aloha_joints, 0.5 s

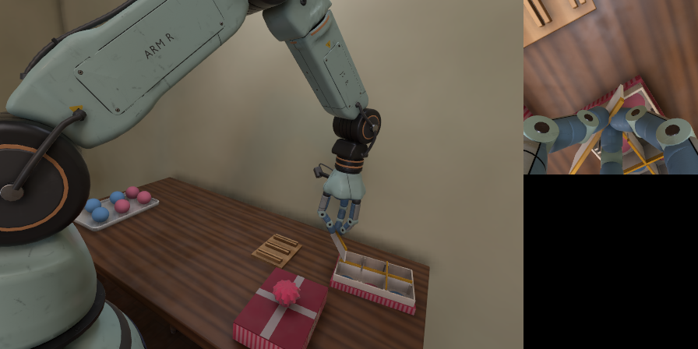R joints 22 35 92 5 45 29, 484 -200 105, 0 0 -100, 59 -81 -1, 0, tips 0 -10 146, 6 4 146, -5 4 146. Torso joints 260. Base. Camera -124 -356 435, 80 50 -33, 55 -83 7
[0.380, 0.603, 1.613, 0.083, 0.792, 0.509, 0.00, 0.000, -0.010, 0.146, 0.006, 0.004, 0.146, -0.005, 0.004, 0.146, 0.260, 0.000, 0.000, 0.000]

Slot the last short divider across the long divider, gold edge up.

[0.471, 0.711, 1.435, 0.095, 0.863, 0.788, 0.04, 0.000, 0.005, 0.138, -0.012, -0.007, 0.133, 0.013, -0.008, 0.132, 0.260, 0.000, 0.000, 0.000]
